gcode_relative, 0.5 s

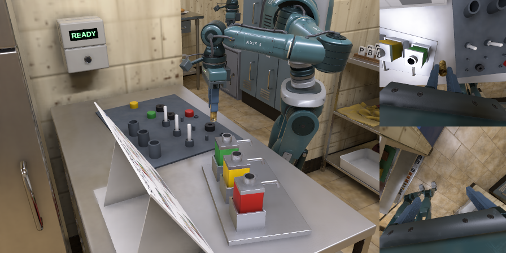R 332 -380 1088, 0 0 -100, 0 -100 0, 110. L 249 527 1076, 0 0 -100, 41 -91 0, 19. Base. Camera 74 1440 1475, 24 -86 -45, -97 -25 -2

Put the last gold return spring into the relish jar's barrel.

T2 G91 G1 X-47.9 Y67.9 Z8.0 A0.0 B0.1 C-0.5 S15.6
